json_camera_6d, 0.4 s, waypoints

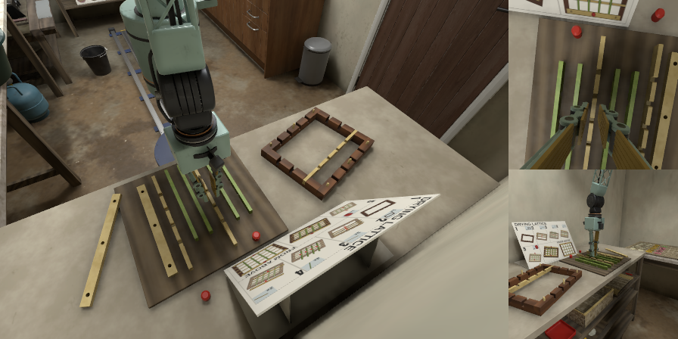R -128 61 714, -3 60 80, -87 38 -31, 22. Camera 680, 3 -60 -80
{"arm": {"position": [-0.128, 0.061, 0.714], "rotation": [0.497, 0.704, -0.507, -0.868, 0.385, -0.315], "gripper": 0.022}}

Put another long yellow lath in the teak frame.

{"arm": {"position": [-0.129, 0.079, 0.737], "rotation": [0.497, 0.702, -0.511, -0.867, 0.381, -0.321], "gripper": 0.022}}
